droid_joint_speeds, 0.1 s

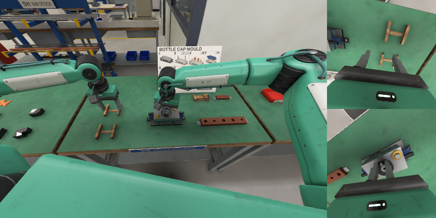R joints 99 10 -102 103 -83 79 -84, 481 60 91, 0 -1 -100, 8 100 -1, 20. L joints 111 72 -108 130 96 -88 69, 429 327 137, -1 0 -100, -22 98 1, 67. Torso joints 607. Camera 131 16 544, 63 11 -77, 17 -98 0

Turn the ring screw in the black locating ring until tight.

[-0.06, 0.01, 0.06, 0.01, -0.07, 0.06, -2.16, 0.82, -0.01, 0.00, 0.00, 0.00, -0.01, 0.01, 0.00, 0.39, 0.003]
